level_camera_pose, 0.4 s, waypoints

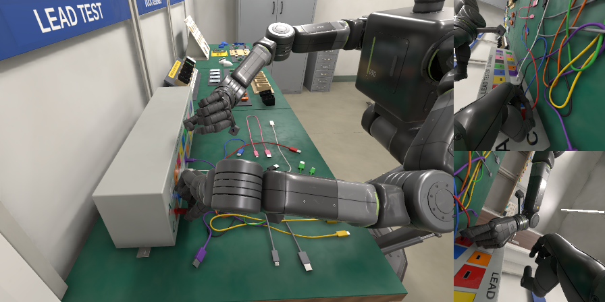R -81 236 425, -77 7 -63, 60 -24 -76, 9, tips 17 30 106, 18 64 108, 7 44 75, -10 40 66, -21 39 60. L -96 399 352, -59 80 -1, 3 0 -100, 0, tips 18 -42 106, 19 -52 107, 7 -45 63, -10 -43 56, -22 -41 51. Base. Camera 431, -1 56 83, 100 2 0
R480559356423507437560476424009t500500500i500500500m500500500r500500500l500500500 L476600338441580499503500400000t500500500i500500500m500500500r500500500l500500500 B500500500

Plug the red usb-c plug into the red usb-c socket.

R481561358425511434563478425005t501503499i500497499r500500499 L476600338440580499503501400000t505475479i506524480m500500501l500501501
